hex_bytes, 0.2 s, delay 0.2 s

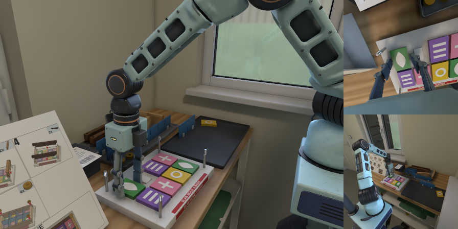R -108 406 553, -1 100 0, 52 0 85, 62. Base. Camera 1237, 1 35 94, 100 -2 0

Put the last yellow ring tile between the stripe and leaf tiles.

80385F64B8008008008D2800800800
